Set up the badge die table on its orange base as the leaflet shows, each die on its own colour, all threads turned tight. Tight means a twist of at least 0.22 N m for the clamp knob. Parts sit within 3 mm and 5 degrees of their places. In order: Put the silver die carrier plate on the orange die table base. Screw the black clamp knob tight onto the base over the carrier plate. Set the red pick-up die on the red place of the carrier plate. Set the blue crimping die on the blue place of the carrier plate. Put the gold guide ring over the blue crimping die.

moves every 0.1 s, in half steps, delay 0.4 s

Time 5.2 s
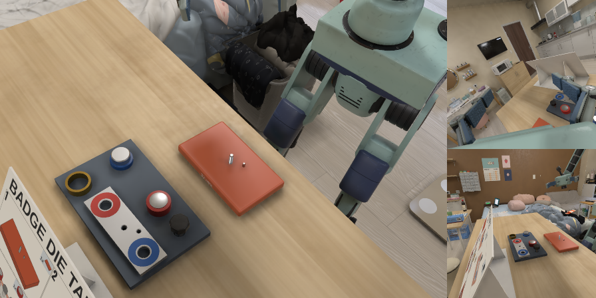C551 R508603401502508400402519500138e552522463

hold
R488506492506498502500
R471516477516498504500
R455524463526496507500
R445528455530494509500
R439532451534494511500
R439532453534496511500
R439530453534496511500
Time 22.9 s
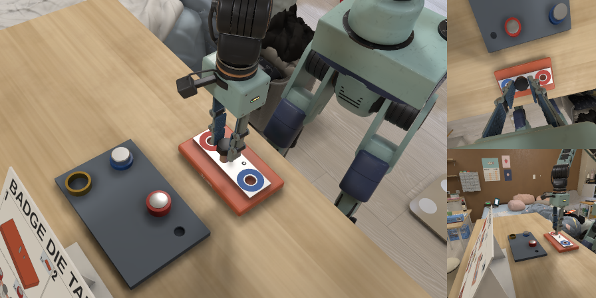C551 R510659380500600500430500571034e527536449

R510510514
hold
R500502500
hold
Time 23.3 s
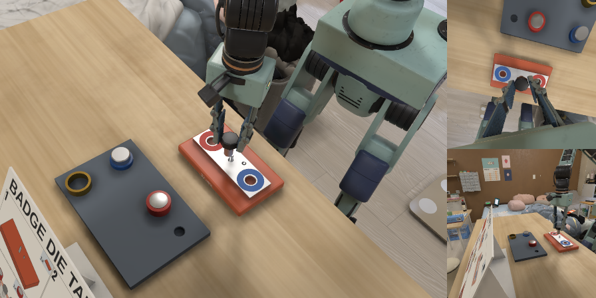C551 R513660385499600500407500536034e525539456

hold
R504502498
R506506498
R504506498
R502506498
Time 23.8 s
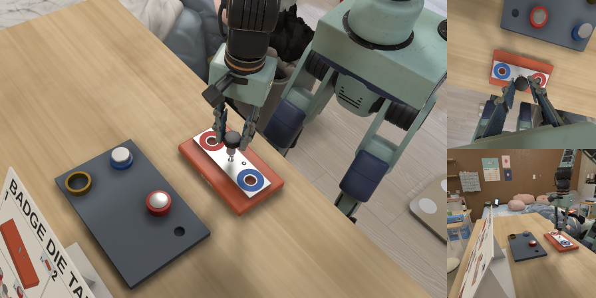C551 R514661386500600500406500535034e525539457

R500508500
R500510500
R500512500
R500514500
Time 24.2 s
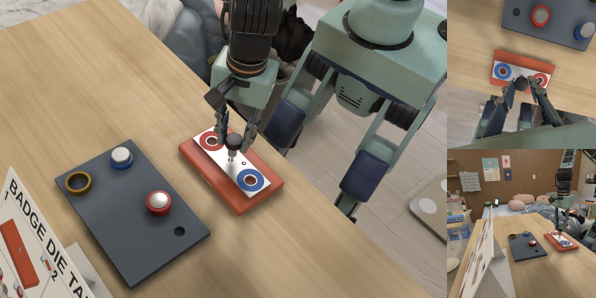C551 R514662385500600500406500535034e525539456

R500512500
R500510500
hold
R500506500
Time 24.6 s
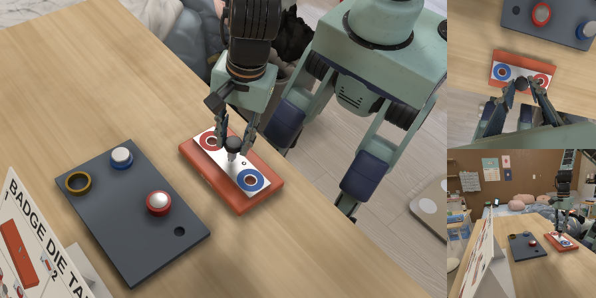C551 R514665385500600500406500535034e524540455

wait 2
R502506500500546500500
R502506500500592500500
R502506500500608500500
R502506500500612500500
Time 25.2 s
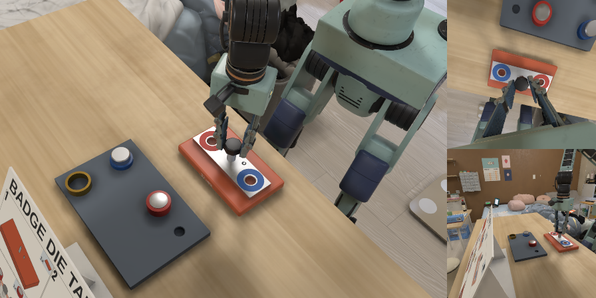C551 R514666385500600500406500535034e523541455

R502506500500612500500e523478469
R502506500500610500500
R504506500500612500500
R504506500500612500500
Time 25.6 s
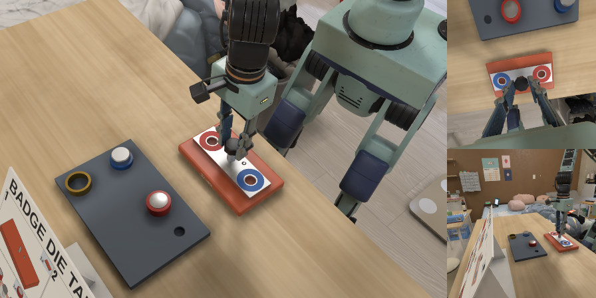C551 R514666386500600500438500579034e527536450

R504506500500612498500
R504506500500610498500
R504506498502612498500
R504506498502612498500
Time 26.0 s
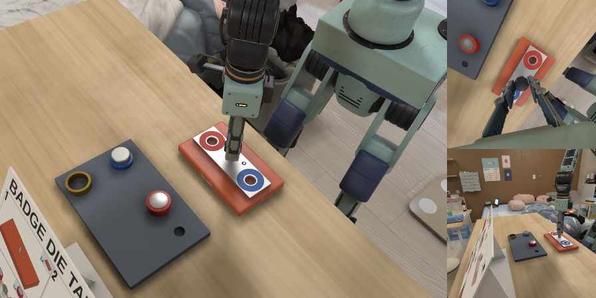C551 R514666386499600500517501599034e533531443

R504506498502612498500
R504506498500612500500
R504506498500612500500
R504506498500612498500
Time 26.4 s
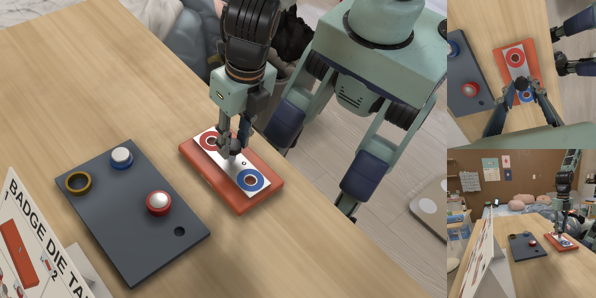C551 R514666386500600500584501554034e540527436

R504506498500612498500
R506506498500610498500e513500478
R506506498500610498500
R506508498500612498500
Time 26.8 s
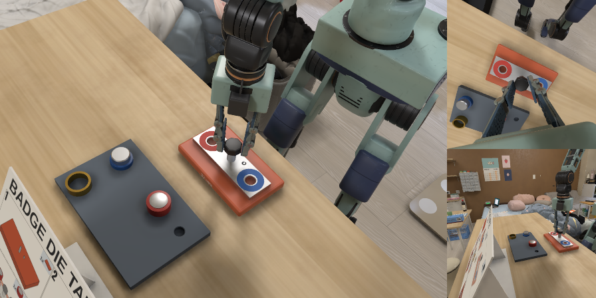C551 R514666386499600500596501473034e545525430

R506508498500612498500
R506508498500612498500
R506508498500610498500
R506508498500610498500
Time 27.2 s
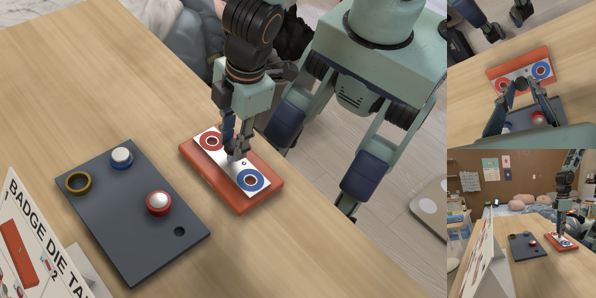C551 R514666386499600500544500410034e549524425

R506508498500610498500
R506508498502612498500
R508508498502612498500
R508508498502612498500
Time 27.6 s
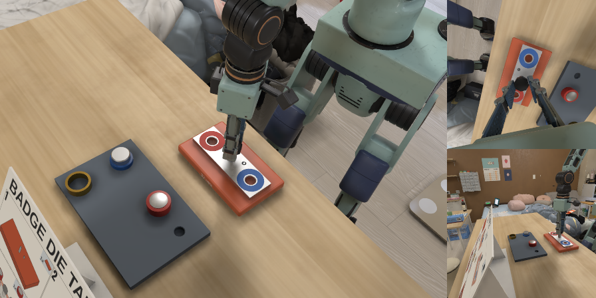C551 R514666386499600500462499407034e554524420

R508508498500612496500e511506478
R508508498500602496500e508506480
R508508498502564498500e506506484
R508508498502522498500e500504492
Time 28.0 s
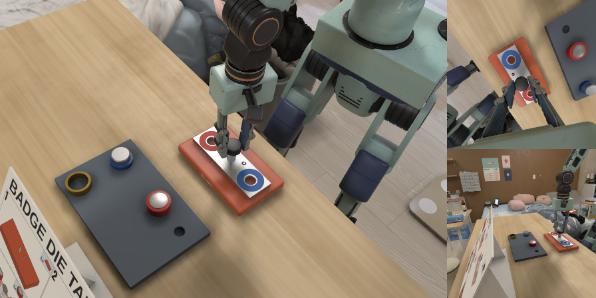C551 R514666386499600500406499465034e558524414

Re496504496
hold
R508508498500502496511
hold
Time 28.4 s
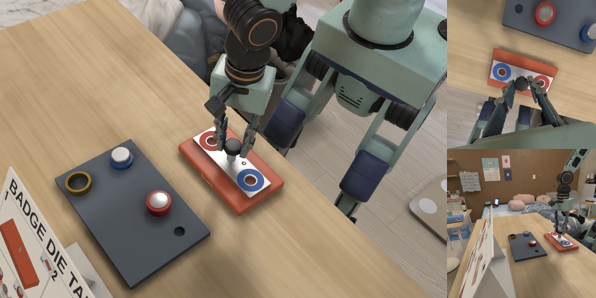C551 R513665386499600500406499533034e561525410

hold
hold
R500500500498496500500
R498500500498484500500
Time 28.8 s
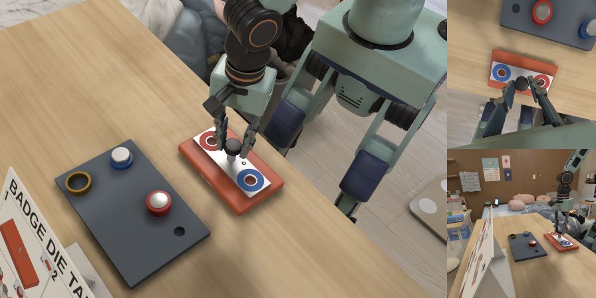C551 R514666386499600500406499535039e561525410

R496500502500466500500
R496500502500434500500
R498500500498406500500
R498498500498394502500
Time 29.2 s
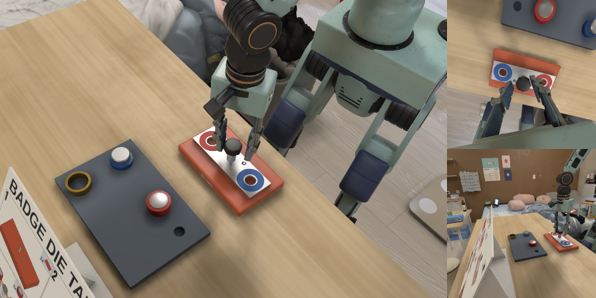C551 R515667385500600500406500534045e560525410

R500498500498394502500
R500500500500392500500
R500500500500392500500
R500500500498392500500
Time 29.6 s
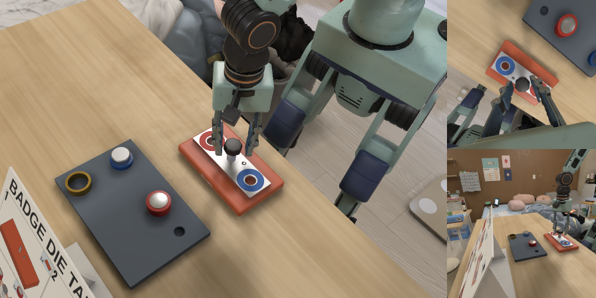C551 R514667386500600500401500488045e558525413

R500500500498392500500
R498500500500392500500
R500500500500392500500e475502527
R500500500500394500500
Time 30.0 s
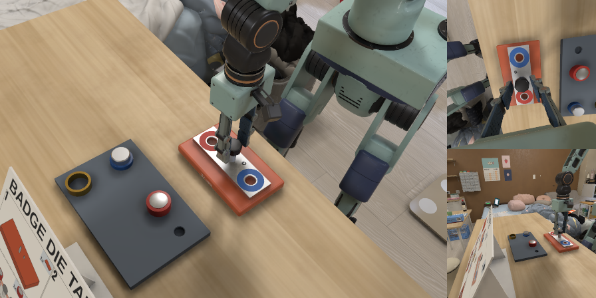C551 R514667386500600500441500420045e554524418

R500500502500394500500
R500500500500394500500
R500500500500392498500
R500500500500392498500
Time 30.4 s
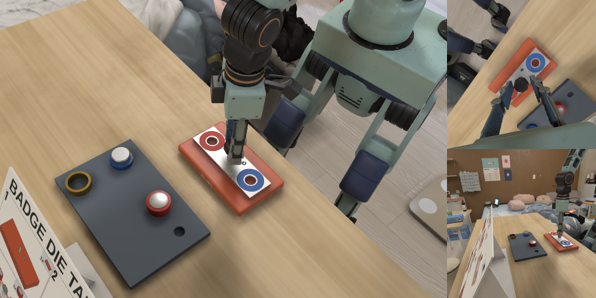C551 R514667385500600500519500402045e550525423

R498500500498392500500
R500500500498394500500
R500500502500394500500
R500500500500392500500e473512531
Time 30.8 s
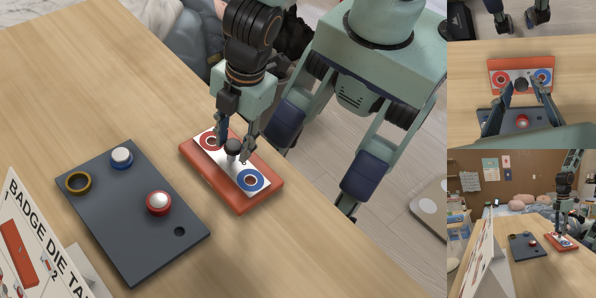C551 R514666386500600501584500446045e546525428

R500500500500392500500
R498500500500394500500
R498500500500394500500
R500500500500394500500
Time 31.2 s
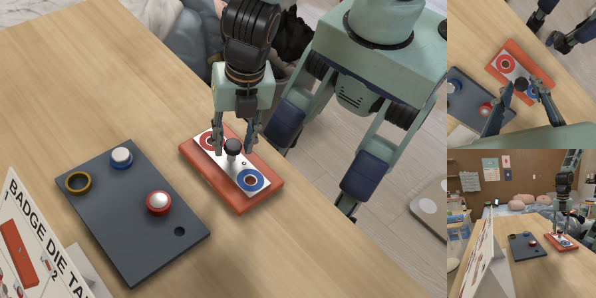C551 R514667386500600500597500525045e541527433

R500500500500394500500
R500500500500392498500
R500500500500394498500e467528539
R498500500500392500500
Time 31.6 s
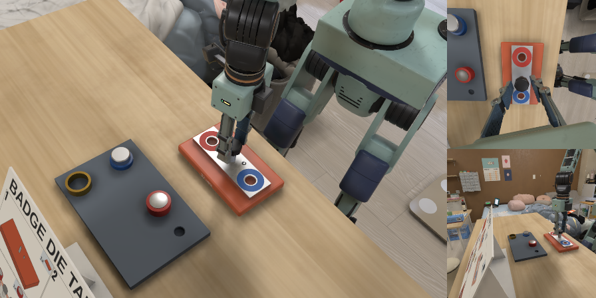C551 R514666386500600500547500588045e535530440

R498500500498394500500
R500500500500392500500
R500500500500400500500
R500500500500438500500
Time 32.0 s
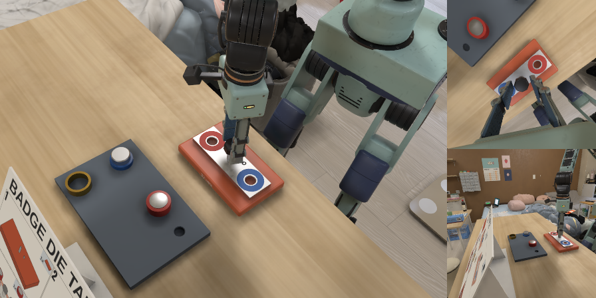C551 R514666386500600500468500595045e529535447

R500500500500478500500
R500500500
hold
R500500500500502500460
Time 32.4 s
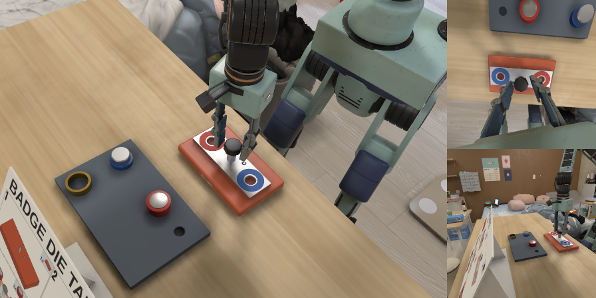C551 R514666386500600500410500544045e523541454

R500500500500502500460
R500500500500500500460
R498500502500500500464
hold
